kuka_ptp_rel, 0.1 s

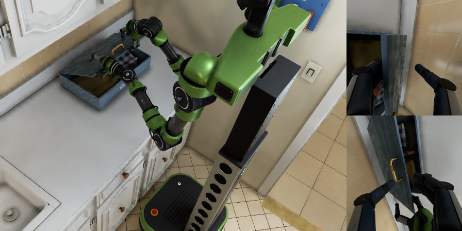R joints -21 22 115 158 80 17, 633 -72 329, 34 -2 -94, -94 7 -34, 37, tips 0 -28 145, 12 26 147, -12 26 147. L joints -19 7 99 -64 -24 -120, 701 93 235, 81 3 -59, 59 3 81, 45, tips 0 32 146, 12 -30 147, -12 -30 146. Torso joints 757. Base. Camera -265 1050 1539, 28 -58 -77, -79 -59 15

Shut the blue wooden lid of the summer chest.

R: PTP_REL {A1 -0.02, A2 0.09, A3 -0.07, A4 -0.02, A5 0.02, A6 0.01}
R: GRIP(36.3)
R: SET_index({index_x 0.0, index_y -1.3, index_z -0.1})
R: SET_middle({middle_x 0.0, middle_y -1.4, middle_z 0.1})
L: GRIP(43.2)
